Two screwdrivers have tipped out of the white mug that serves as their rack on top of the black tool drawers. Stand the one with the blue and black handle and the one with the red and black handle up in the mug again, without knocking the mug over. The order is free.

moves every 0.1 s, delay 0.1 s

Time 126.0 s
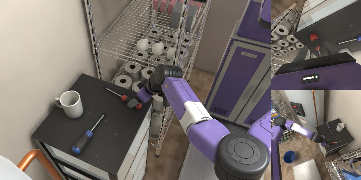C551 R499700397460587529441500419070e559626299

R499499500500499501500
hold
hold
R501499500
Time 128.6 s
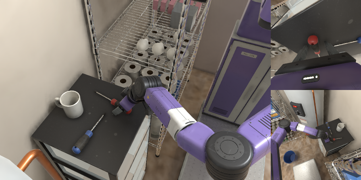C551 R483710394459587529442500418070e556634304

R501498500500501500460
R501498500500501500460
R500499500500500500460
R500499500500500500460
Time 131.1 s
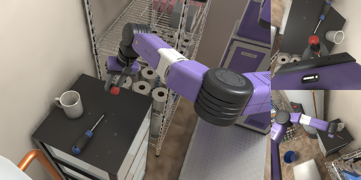C551 R475675392463593495409463481033e547600325

R489478500487513501500
R488479500487513501500
R486479500486513502500
R485479500486513502500
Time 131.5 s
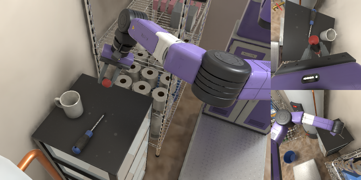C551 R470668392460590485408460504033e546594333

R485480500487513502500
R484481500487512501500
R484481501487512501500
R483482501487513502500
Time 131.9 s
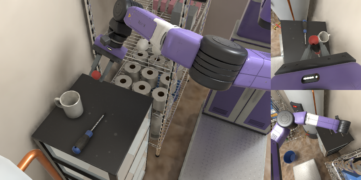C551 R462659392454585474413463534033e546591342

R482483500486513502500
R481484501486513502500
R481484502487513502500
R481485501487513501500
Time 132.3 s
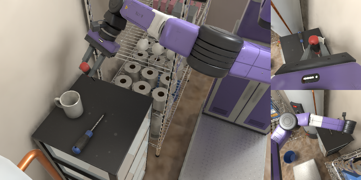C551 R453652392446578467423471557033e545589350

R480486502487513501500
R479487502487513502500
R478488502487513502500
R478489502487513502500
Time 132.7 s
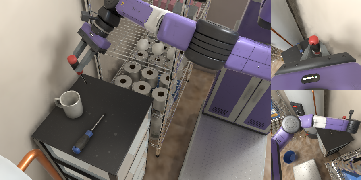C551 R443647393438570464437484576033e545590356

R478491503487513501500
R478492503486514501500
R478493503487513502500
R479496503490511502500
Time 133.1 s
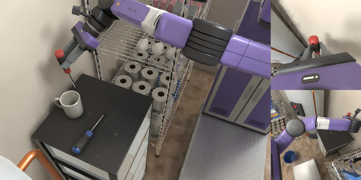C551 R432643394430561464455501589033e544593362

R481498502492508501500
R489499501495504501500
R497498501
hold
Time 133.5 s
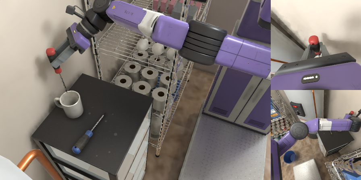C551 R425643395425556465463510593033e543597367

hold
R502515500
R502532501500501500500
R501543501500501500500
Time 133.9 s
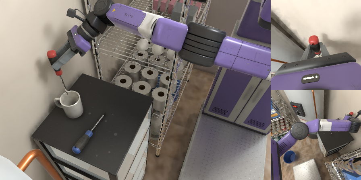C551 R426649395425557465464509593033e543598366

R501545500
R501538500
R502527501
R502517500
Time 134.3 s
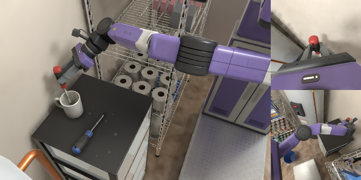C551 R425667395425557465464509593033e541607366

R502511500
R501504500
hold
hold
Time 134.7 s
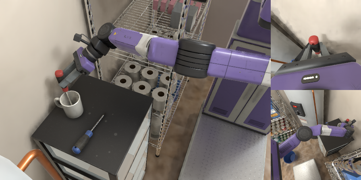C551 R425671395425557465464510593033e540610367

R501501500501500500530
hold
hold
hold
hold
